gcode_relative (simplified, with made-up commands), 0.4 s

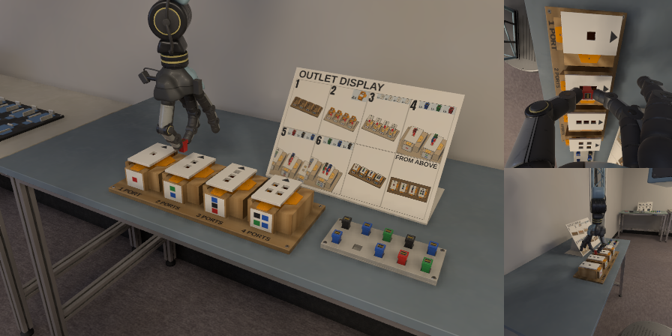R 504 1 146, 5 1 -100, 97 22 5, 15, tips 0 -21 175, 30 94 176, 0 17 177, -30 95 176. Camera -120 -791 577, 66 60 -46, 68 -74 1

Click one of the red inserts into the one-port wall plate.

G91 G1 X-14.3 Y79.2 Z4.7 A0.0 B0.0 C0.0 S0.6
